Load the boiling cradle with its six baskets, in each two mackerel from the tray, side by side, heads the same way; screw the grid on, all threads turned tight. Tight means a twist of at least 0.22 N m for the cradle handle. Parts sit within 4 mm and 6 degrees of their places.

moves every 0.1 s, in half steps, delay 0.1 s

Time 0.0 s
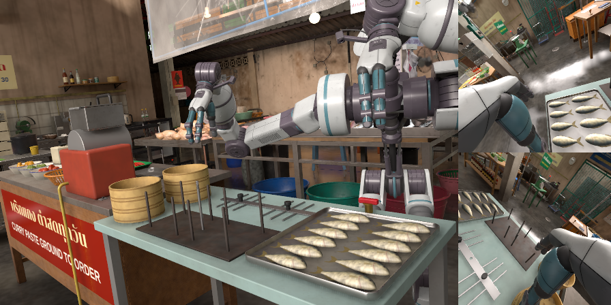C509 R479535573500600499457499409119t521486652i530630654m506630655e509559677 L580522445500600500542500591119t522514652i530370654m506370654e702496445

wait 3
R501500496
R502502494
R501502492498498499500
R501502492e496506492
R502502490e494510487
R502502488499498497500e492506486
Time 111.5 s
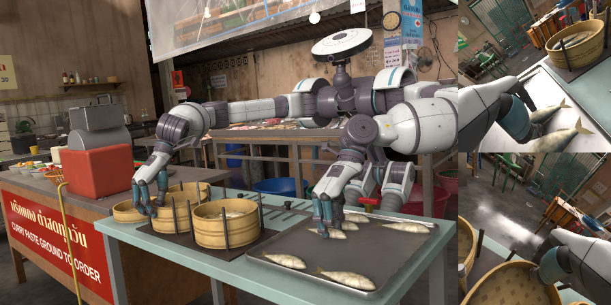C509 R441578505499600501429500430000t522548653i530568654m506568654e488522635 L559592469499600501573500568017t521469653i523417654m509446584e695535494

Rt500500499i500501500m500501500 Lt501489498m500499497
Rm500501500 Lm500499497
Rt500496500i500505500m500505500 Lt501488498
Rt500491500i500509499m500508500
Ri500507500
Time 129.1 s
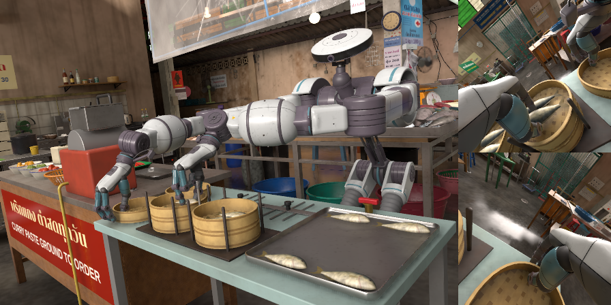C509 R400589542500600499429499429017t521539653i530577654m506577654e480530657 L467577521493598483570516570016t522467653i523416655m509444579e601528515

Rt500504500i500496500m500496500
Rt500504500i500496500m500496500 Lt501500500i500499500
Rt500504500i500496500m500495500 Lt500502500m500501503
Rt500504500i500496500m500495500 Li500499500m500500507
Rt500502500i500496500m500498500 Lt500502500i500499500m500500507
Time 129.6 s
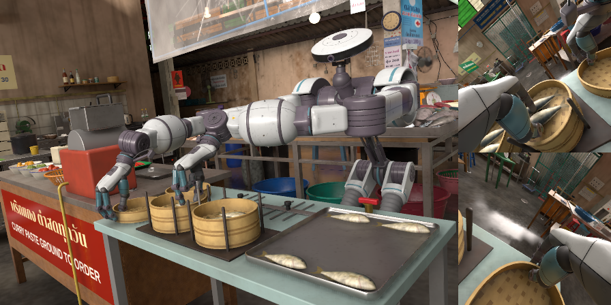C509 R401589542500600499429499429003t521546653i530570654m506570654e480530657 L467577521493598483570516570018t522468653i523414655m509444579e601528515

Rt500499500m500501500 Lm500500507
Rt501513496i499493497m500495498 Lt500501500m500500504
Rt503527489i499485493m501491495 Lm500500503
Rt505537483i499479490m501488494 Lm500500503
Rt505535483i499479490
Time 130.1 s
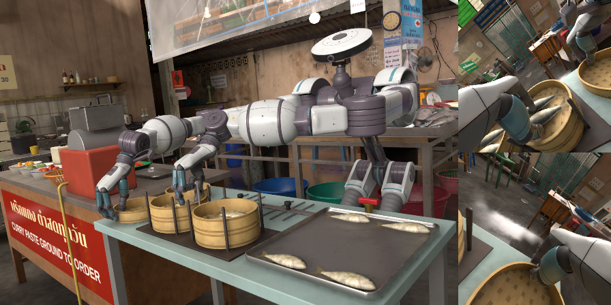C509 R401589542500600499429499429000t521548653i530567654m506568654e480530657 L467577521493598483570516570021t522470653i523413655m509445589e601528515

Ri499478490 Lm500500502
L502492499m500501502
Rt505534484 L500480500
L502462499
Ri493481490m500487493 L502446499502500499500
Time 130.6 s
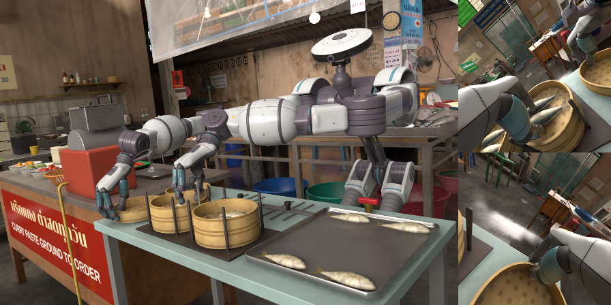C509 R400589542500600499429499429000t522549653i536566654m506569654e480530657 L467576521493598483570516570020t522470653i523413655m509446592e601527515

R501494502 L508430488e512460493
R500482500 L522418474503502497500e521454485
R505456496 L539420453e538458474
R511428491e499462496 L553432436504500499500e555472463
R520408481e501452492 L563456422504500499500e565484459
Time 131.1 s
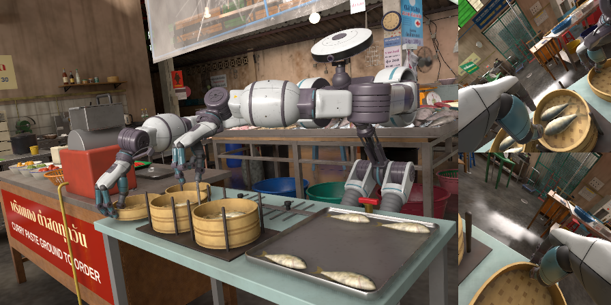C509 R401585542500600499429499430000t520549653i532567654m505568654e480529657 L471558516494599485570515570020t522471653i523413655m509446593e605518512

R531402469t507534484i497479490m502487494e504450483 L568474416504500499500e574492458
R547408456e507454474 L570492414504500499500e575502459
R555416450502500499500 L571502410506500498500e578508462
R561424442 L570514412e576514466
R567432437 L568520413504502499500e576516469
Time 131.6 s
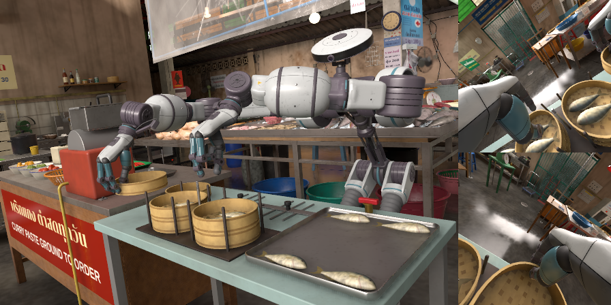C509 R410562533500600499429499430000t520549653i531567654m506569654e481517654 L488552495495599488570512570020t522471653i523413655m509446593e623517502

R571440432 L570526414504502499500e568518473
R573448432 L570528414504500499500e571518476
R575454428 L568530416504500499500e566518479
R580462427 L568534416504500499500e566518482
R580468424 L568534416504500499500
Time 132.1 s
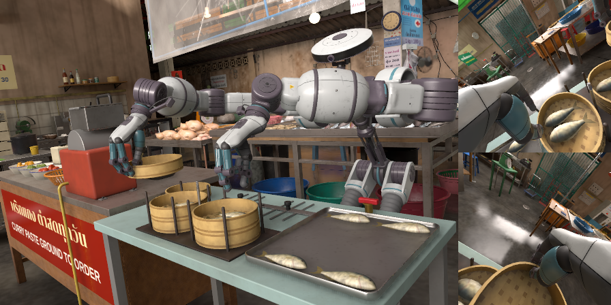C509 R428547516500600499429500430000t520549653i531567654m506569654e486509642 L505558473496600492571508570020t522471653i523413655m509446593e641521496

R581472423 L568534416503500497500
R581478423 L566536417503502497500
R581484423t508534484e536482434 L568538419503502497500e553516492
R581492423e542482434 L568534416504500499500e552510494
R583494421 L566532417e545510494
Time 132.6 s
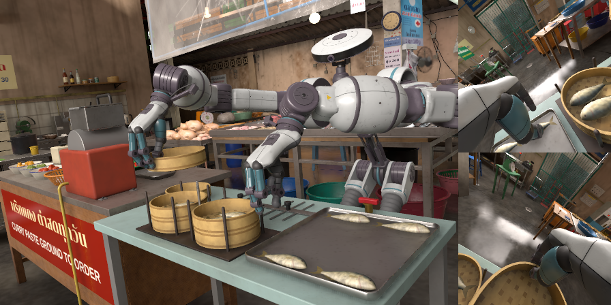C509 R448541497500600500429500430000t521549653i531567654m506569654e494505626 L522568452498600495572505569020t522471653i523413655m509446593e656526493

R584506423 L568532416504500499500e542514497
R583516421 L569532417e539514497
R578528425 L568528416504500499500e533514499
R575542431 L569528417e527512498
R562550444 L563524422503500500500e519508498
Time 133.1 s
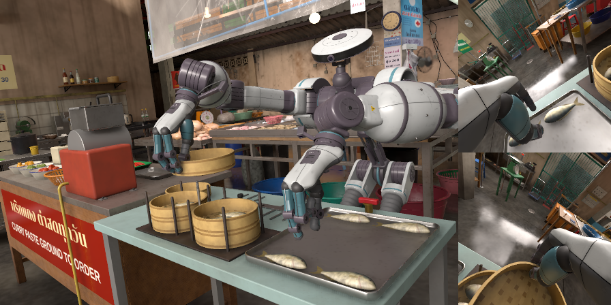C509 R469543477500600500429500430000t521549653i531567654m507568654e506504609 L539576431499600499572502569020t522471653i523413655m509446593e666529492

R544554462 L553520433502500499500
R522544479500502500500 L540514451502502499500
R508528491 L523508471
R503514497t509534483 L511504485500500500500
L506502492
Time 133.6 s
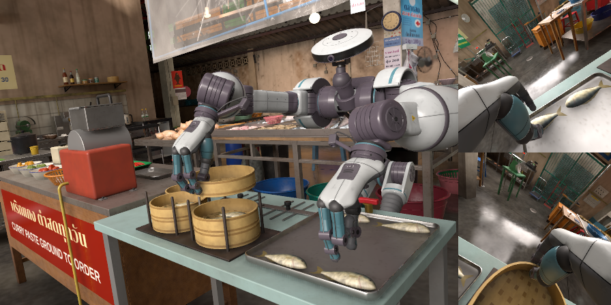C509 R479554467500600500428500430000t521549653i531567654m507568654e513509601 L551580416500600501573500569020t522471653i523413655m509446593e669531492

R500502500
R500500500
hold
L500500500
hold
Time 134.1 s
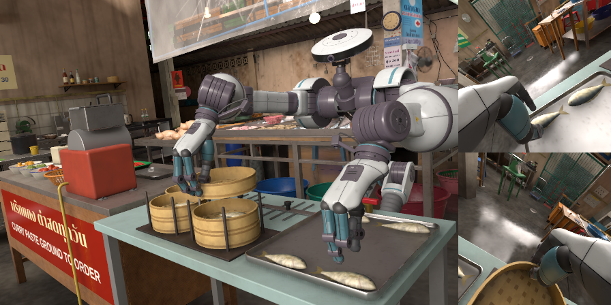C509 R479555467500600500429500430000t521549652i531567654m507568654e513510601 L552580415500600501572500569020t522471653i523413655m509446593e669532492

R500500500 L500502500
R498504501498500501500 L500514500
R497510503497500503500 L500528500
R494516502 L500540500
R494520502498500501500 L500542500
R498526501 L505538503
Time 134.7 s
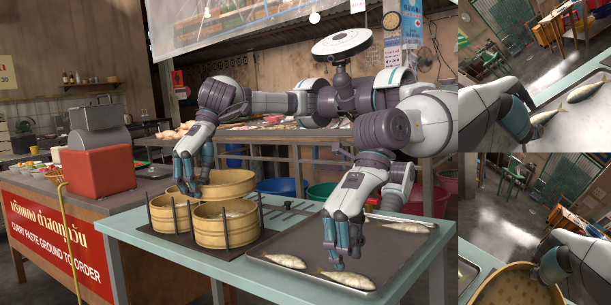C509 R478557468499600498429498430000t521549652i531567654m507568654e511511602 L552585415500600501572500569020t522471653i523413655m509446593e669534492

R501530502 L511528507e516504500
R500534500 L516516513
R498536501 L520508515
R500532500 L524504514
R500524500 L520494509
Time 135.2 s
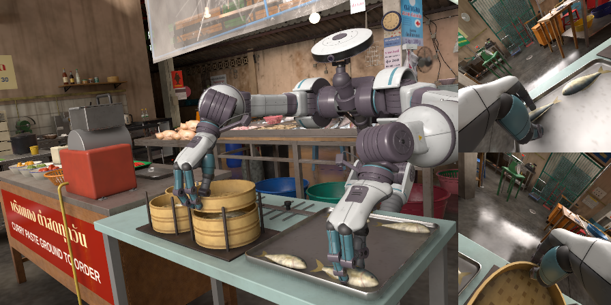C509 R478565468498600498429497430000t521549652i531567654m507568654e510515603 L555591417499600501572500569020t522471653i523413655m509446593e674536492

R500512500 L516478500
L508464494
R500500500 L504466492
Rt510534484m500486493 L502478496
L500488497
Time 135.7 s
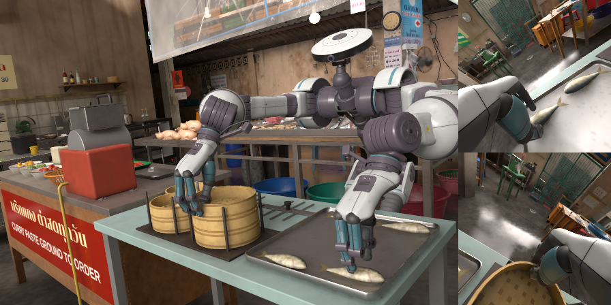C509 R478568468498600498428497430000t521549652i531567654m507568654e510517603 L559586417499600501572500569020t522471653i523413655m509446593e677534492

hold
L500498500
hold
hold
L500500500
hold
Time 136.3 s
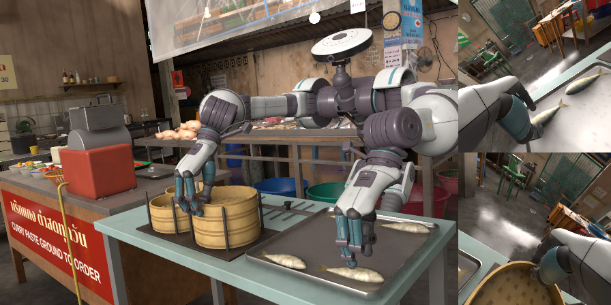C509 R478568468499600498429497430000t521549653i531567654m505568654e510517603 L559584417500600501572500569020t522471653i523413655m509446593e677533492

R500500503 L500500500499498498500
R498498504499500498500 L500500500499494498500
R498498504 L500502500500486500500
R498500504 L500504497500478500500
R501502502e498496504 L502508499500476500500
Re500494503 L502508499500482500500
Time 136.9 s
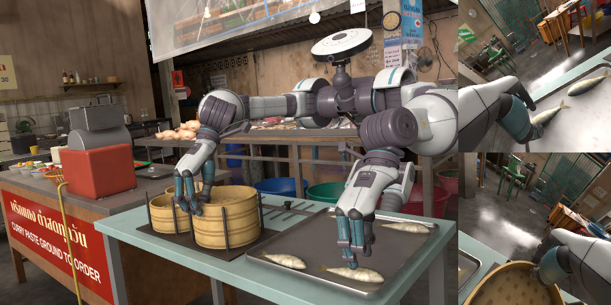C509 R478568469499600497429497430000t522549653i531567654m505567654e509517604 L559585417500600501566500575020t522471653i523413655m509446593e677533492

R500500500 L500514500500488500500
L500528500e497502500
L500536500
L502530499
L500518500
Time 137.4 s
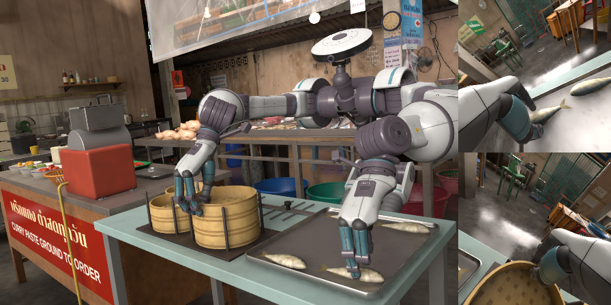C509 R478568469499600497429497430000t522549653i531567654m505567654e509516604 L559590416500600501558499581020t522471653i523413655m509446593e676534492

hold
hold
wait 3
Rt505518494i499489496m501494497 Lt500497500i500503500
Rt499500500i500499500m500499500 Lt500495500i500504500
Rt500499500i500501500m500501500 Li501505500
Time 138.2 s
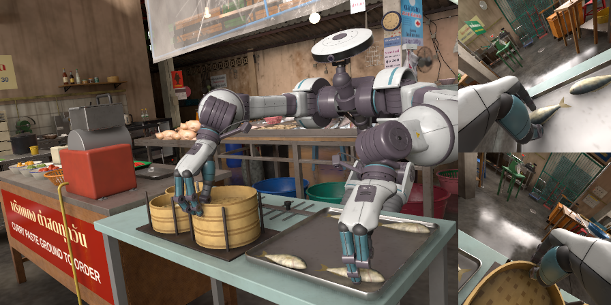C509 R478568469499600497429497430000t521549653i531567654m505568654e509516604 L559592416499600500558500581020t522470653i522414655m509446593e676535492

Lt500498499i500503499
Rt501501499i500501499m500501499 Lt500495498i501507498m500500498
Rt501500500m500501500 Lt501490498i502511498m500501496
Rt501496500i500505500m500505500 Li502511498
Rt500491499i500509500m500508500 Lt501490498m500500496
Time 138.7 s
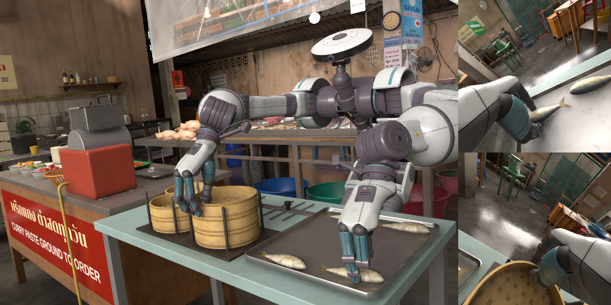C509 R478568469499600497429497430003t521546653i531570654m505570654e509516604 L559592416499600500558500581016t522468653i523415654m509446591e676535492

Rt500493500i499507501 Lt501489498i502512498m500500496
Li501512498m500500496
R500494500i499500501 Lm500500496
R500482500i500499500 Li501512497m500500496
R498462501 L502498499
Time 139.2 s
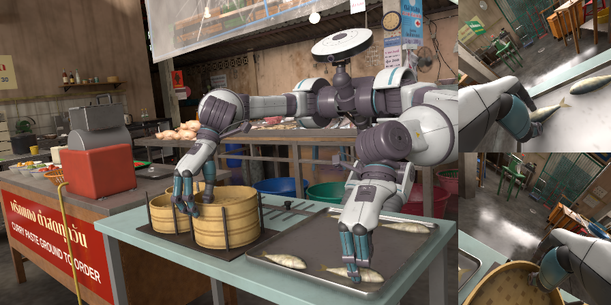C509 R478568469499600497429497430019t521538653i530578655m505577654e509516604 L559592416499600500558500581015t522467653i523416655m509446584e676535492

R496446508 L503486500m500499497
R489440530 L500466503
R479444559e456462560 L494444508500502500500
R467454586 L480428519m500499498
R463468603 L462418536497504500500
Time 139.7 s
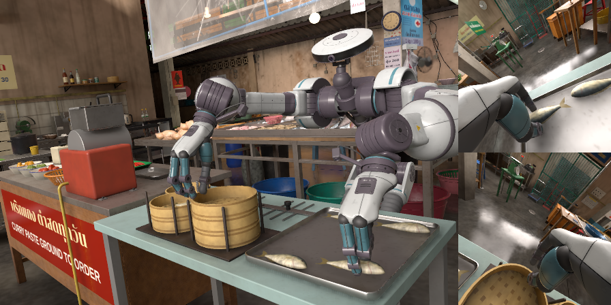C509 R477557472499600497429497430018t522538653i530577655m505577654e504510610 L559588416500600501558500581015t522467653i523417655m509445580e676533492

R461482610 L445420550497506500500e475468498
R459492611e441492608 L436430560497506500500e466468497
R461498610503498497500e448494607 L428438567497506500500e457472499
R462502611e454498605 L423446571498506501500e454478501
R462506611e458504607 L423454573498506501500e453480502
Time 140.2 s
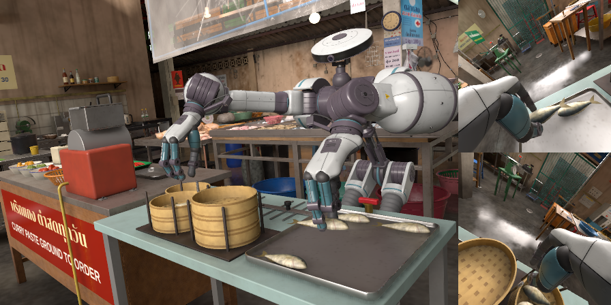C509 R467551501499600497429497430018t522538653i530577655m505577654e488506637 L545568429499600498562502578016t522467653i523417655m509444578e670526491

R461512613e464508607 L420462576498506501500e446482503
R461518610e470512605 L417466579497506500500e440484505
R461520610503500497500e473512602 L417472579497506500500e437488508
R462524609e483514602 L415480580497506500500e435488509
R462526609e484516601 L415486580498506501500e432490512
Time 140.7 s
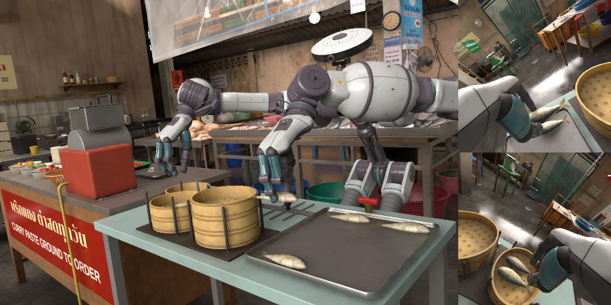C509 R457553529499600497429498430018t522538653i530577655m505577654e480508664 L525558449499600496566504575016t522467653i523417655m509444578e656521493

R463530606e490518601 L415490580498506501500e429492514
R463534606e494520600 L415498580498504501500e429496517
R464536604502500499500e497520598 L420504576498504501500e430498519
R463540603e503522596 L429510568498506501500e441500517
R464544602e507524593 L447512552
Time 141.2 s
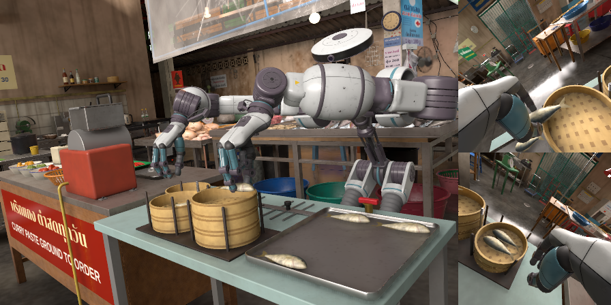C509 R448561556500600498429498430018t522538653i530577655m505577654e477513690 L504556469498600495569505572016t522467653i523417655m509444578e638520496

R466548598502500499500e510524588 L466512531498502501500
R472550585e511520574 L481510515
R478548565 L491504508
R487544541 L497504503500502500500
R491530520
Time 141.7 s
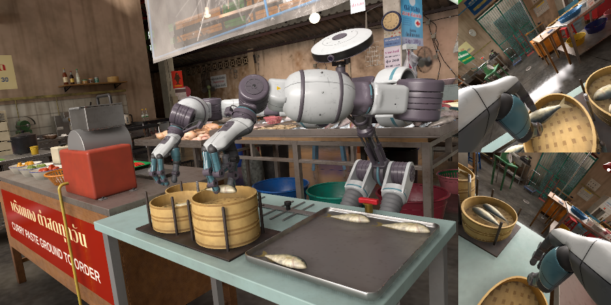C509 R440573578500600499429499430018t522538653i530577655m505577654e480518711 L495558477497600494571506570016t522467653i523417655m509444578e631520499

R497516505
R498506501 L502500499
R501502502
hold
hold
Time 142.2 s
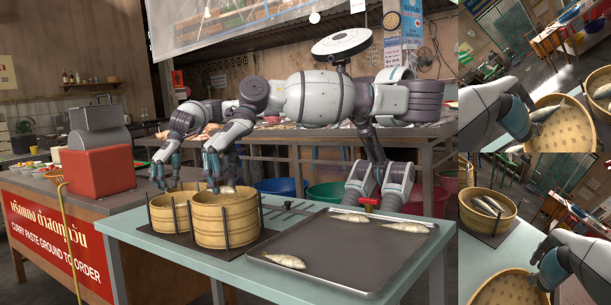C509 R439578581500600499429500430018t522538653i530577655m505577654e480520714 L495559477497600494571506570016t522467653i523417655m509444578e631520499

hold
L500510500500496500500
R500500500 L498522501
L497538500498496501500
L497544500498496501500t502488497
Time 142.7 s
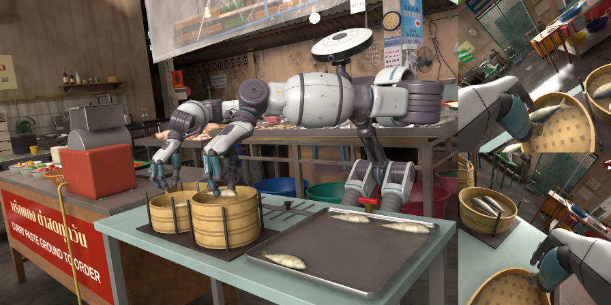C509 R439578581500600499429500430018t522538653i530577655m505577654e480520714 L495562477497600494570506571015t522467653i523417655m509444578e631521499

L500538500
L500526500
R500500500 L500512500
L500506500
hold
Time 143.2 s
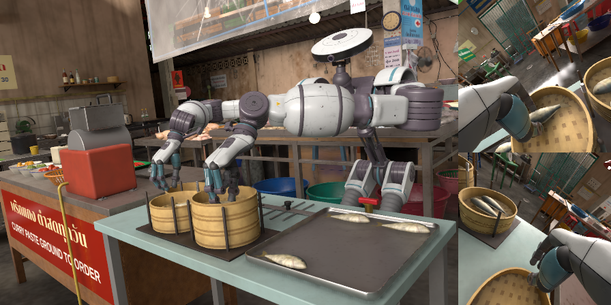C509 R439578581500600499429500430018t522538653i530577655m505577654e480520714 L495569477497600493569507572015t522466653i523417655m509444578e631526499

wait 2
Lt500491498i501509498
Lt500497500i500503500
L500500500t500501500i500499500
hold
Lt500501500
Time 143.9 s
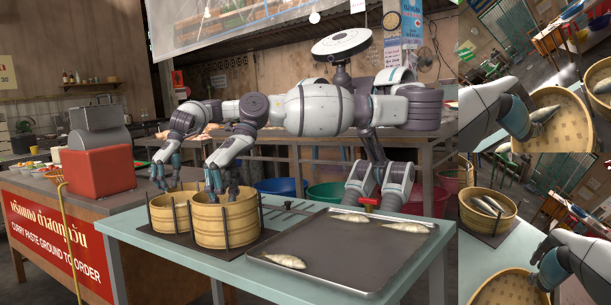C509 R439578581500600499429500430018t522538653i530577655m505577654e480520714 L495569477497600493569507572018t522468653i523416655m509444578e631526499

Lt500502500i500499500m500500502
Lt500503500i500498500m500501506
Li500498500m500500507
L500498500m500500507
L500492500m499500507
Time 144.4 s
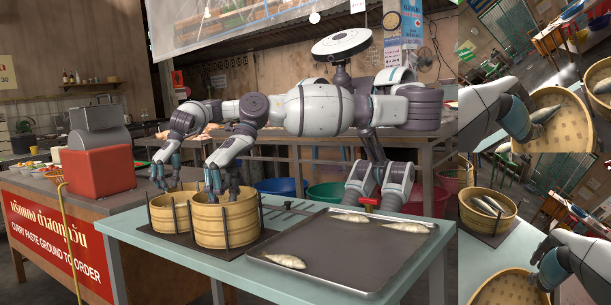C509 R439578581500600499429500430018t522538653i530577655m505577654e480520714 L495569477497600493569507572020t522470653i523414655m509445585e631526499

L500480500i500499500m499501506
L500466500m500501504e500478500
L500454500t499500500m500500502
L501458502m500500502
L501472502
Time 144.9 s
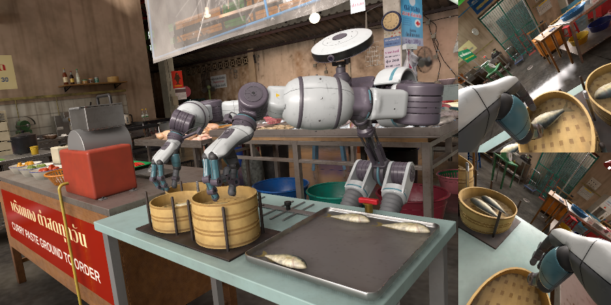C509 R439578581500600499429500430018t522538653i530577655m505577654e480520714 L495562477497600493569507572021t522471653i523413655m508446592e631522499

L500486500
hold
hold
hold
L491496508t500497500i500503500
L478490521t500495500i500505500
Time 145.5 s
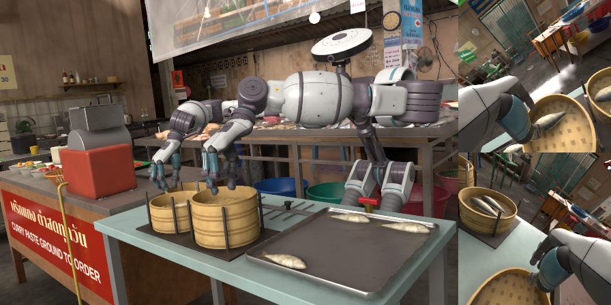C509 R439578581500600499429500430018t522538653i530577655m505577654e480520714 L495559477497600493569507572021t521471653i523413655m508446593e630521499

L456482541502500499500
L437476559503500497500t500496500i500505500e439478530
L423474573t500496500i500505500e421474539
L419476577502500499500t500499500i500501500e413478545
L417484581503502497500t500497499i500504499m500500499e415486551
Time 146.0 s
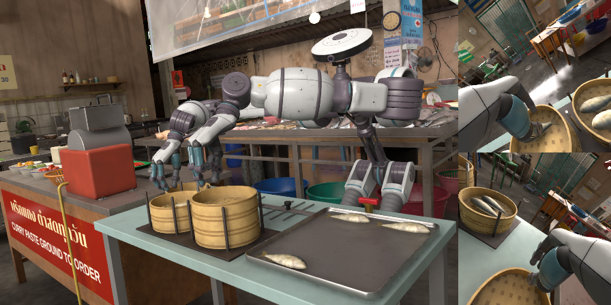C509 R439578581500600499429500430018t522538653i530577655m505577654e480520714 L483554488498600495569505572011t521464653i523420655m508446593e618517505

L415494580504502499500t500499500i500501500m500499500e414490555
L414504581t500499500i500502500e415496560
L415518580503500500500t501495499i501505499m500500498e416504564
L420534576t500500501i500500501m500501500e423512563
L429548568503502500500t500501501i500498501m500500501e430520560
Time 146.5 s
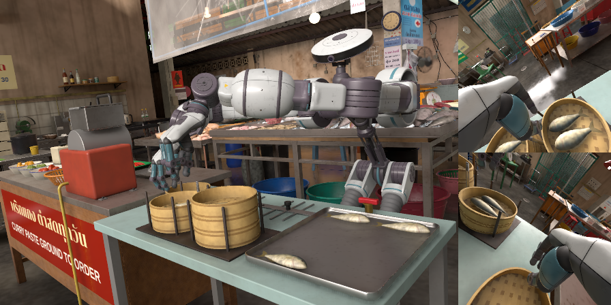C509 R439578581500600499429500430018t522538653i530577655m505577654e480521714 L464553506499600498570502572008t521462653i523422655m508445593e596515519

L448560550502502499500m500500501e454528545
L467558529
L485544513501500502500
L494524505501500502500
L500510500
